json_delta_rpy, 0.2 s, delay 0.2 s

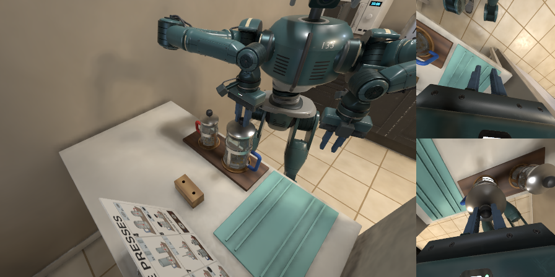R 362 -137 1032, 0 0 -100, -50 -87 0, 25. L 348 141 1000, -1 0 -100, 4 100 0, 22. Base. Camera 873 -52 1424, -67 -28 -68, -38 93 0

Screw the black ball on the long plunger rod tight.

{"right": {"position": {"x": 0.5, "y": 0.0, "z": 0.0}, "rotation": {"roll": -0.3, "pitch": 0.0, "yaw": -21.5}, "grip": 0.33}}
